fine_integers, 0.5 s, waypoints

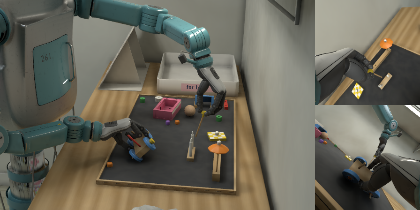R 420 33 51, 60 35 -72, 62 36 70, 26, tips 15 20 124, 15 76 125, 6 45 63. L 613 102 170, -25 -14 -96, -97 2 25, 10, tips 15 -32 124, 24 -56 125, 6 -59 125. Base. Camera 1039 -1370 791, -34 86 -37, 93 37 1
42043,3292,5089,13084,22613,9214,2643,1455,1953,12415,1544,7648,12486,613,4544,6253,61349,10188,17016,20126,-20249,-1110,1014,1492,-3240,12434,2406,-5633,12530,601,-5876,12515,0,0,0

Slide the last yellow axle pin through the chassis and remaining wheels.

42028,3227,4786,13095,22638,9151,1149,1650,3645,12090,1790,5417,11940,615,4552,6255,55229,12140,16614,17597,-17692,-2374,0,1482,-3790,12206,2312,-5416,12419,606,-5505,12288,3,15,3
